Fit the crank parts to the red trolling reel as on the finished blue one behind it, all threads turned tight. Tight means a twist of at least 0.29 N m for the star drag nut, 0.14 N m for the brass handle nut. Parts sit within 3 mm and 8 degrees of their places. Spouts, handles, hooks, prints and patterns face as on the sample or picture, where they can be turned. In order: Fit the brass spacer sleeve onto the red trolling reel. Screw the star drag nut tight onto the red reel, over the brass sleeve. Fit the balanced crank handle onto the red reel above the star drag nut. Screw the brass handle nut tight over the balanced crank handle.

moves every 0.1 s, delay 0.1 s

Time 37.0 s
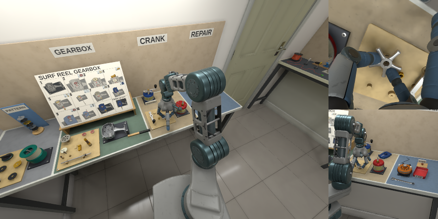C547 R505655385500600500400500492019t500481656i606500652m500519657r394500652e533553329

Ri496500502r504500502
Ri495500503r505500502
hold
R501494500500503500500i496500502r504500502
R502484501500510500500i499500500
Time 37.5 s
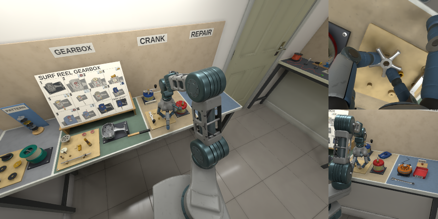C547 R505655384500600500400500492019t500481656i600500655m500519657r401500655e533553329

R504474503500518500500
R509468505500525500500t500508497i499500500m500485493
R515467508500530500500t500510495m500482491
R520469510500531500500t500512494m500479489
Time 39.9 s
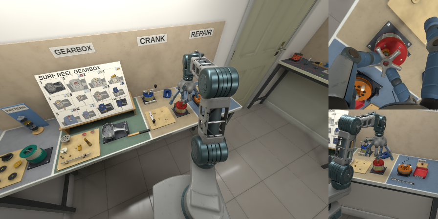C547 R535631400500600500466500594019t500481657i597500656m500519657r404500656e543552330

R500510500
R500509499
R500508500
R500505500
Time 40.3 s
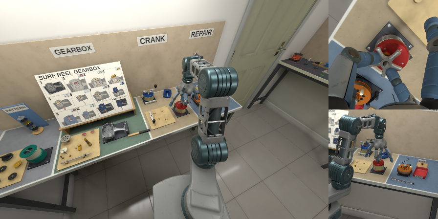C547 R535636400500600500466500594019t500481657i597500656m500519657r404500656e543552331

R500502500
Rt500509496m500485492r499500500
Rt500507496m500486493
hold
Rt500507497
Rt500504499m500493497
Rt500500501m500501500
R501501499t500498500m500502500
Rt500496500m500504500
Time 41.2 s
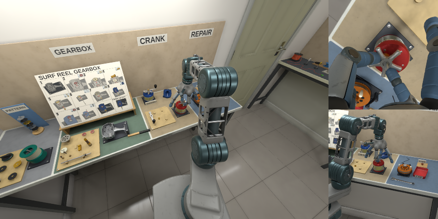C547 R535637400500600500466500594020t500481657i597500656m500520657r403500656e543552331

Rt500489500i508500496m500510500r493500496
R500500500t500478500i515500492m500524499r485500491
Rt500472500i515500491m500531499r483500490
Ri514500490m500523500r483500488
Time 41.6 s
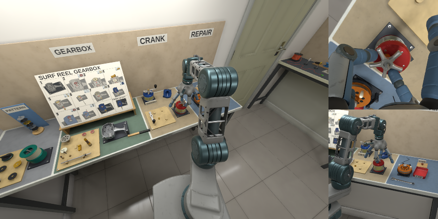C547 R535637400500600500466500594041t500470657i603500653m500530657r397500653e543552331

Ri513500490m500512500r486500490
Rr490500492
hold
Ri504500496
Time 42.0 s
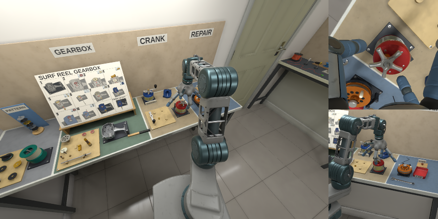C547 R535637400500600500466500594084t500448657i619500642m500552657r379500641e543552331

Rr499500499
R501500498i502500498
R502500496i501500500
R502500495i500500501
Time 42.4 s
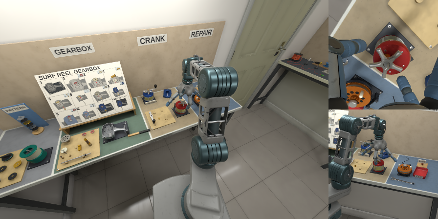C547 R535637400500600500466500594085t500448657i623500638m500552657r376500638e543552331

R502500495i501500500
R502500495
R503500495
R503500495
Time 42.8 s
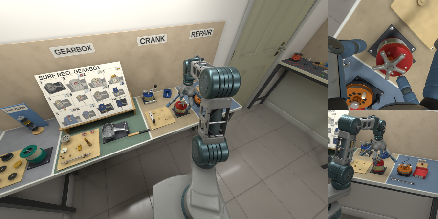C547 R536637398500600500466500594085t500448657i624500638m500552657r376500638e543551329

R502499495
R502499495
R502500495
R502500497
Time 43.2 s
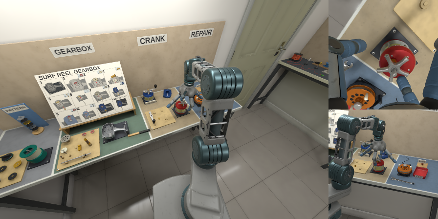C547 R537637396500600500466500594085t500448657i624500638m500552657r376500638e544551327

R505500498
R511500497
R516500493
R519500485
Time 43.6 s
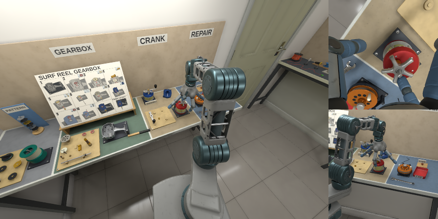C547 R540637394500600500466500594085t500448657i624500638m500552657r376500638e545550326

R514500478
R505500473
R493500474m500498500
R483500479
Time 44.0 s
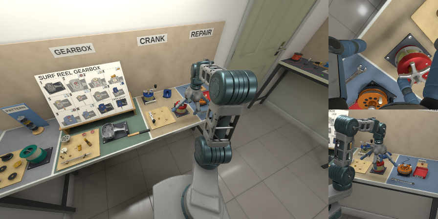C547 R545637386500600500466500594086t500448657i624500638m500553657r376500638e548548318

R476500488
R472500498m500498500
R474501509
R480501519
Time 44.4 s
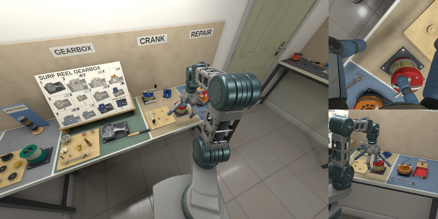C547 R536637381500600500467500594084t500448657i624500638m500551657r376500638e545547313

R490500525
R501500527m500501501
R512500524m500502501
R522500518m500503501
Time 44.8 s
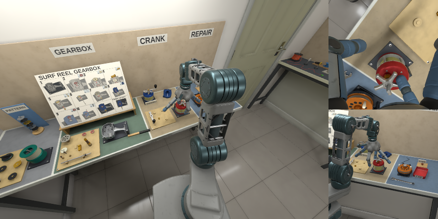C547 R531637390500600500466501594082t500448657i624500638m500549657r376500638e542549322

R526500508
R527500497m500502500
R523500486
R516500477
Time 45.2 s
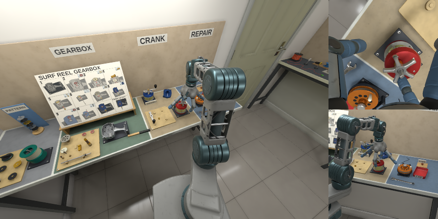C547 R541637393500600500466500594086t500448657i624500638m500553658r376500638e546550325

R505500473
R494500473
R484500479m500498499
R476500487
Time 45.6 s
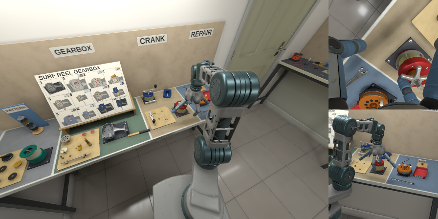C547 R544637383500600500466500594087t500448657i624500638m500554658r376500638e548547315

R472500498m500498499
R474500508
R480500518m500499500
R489501525
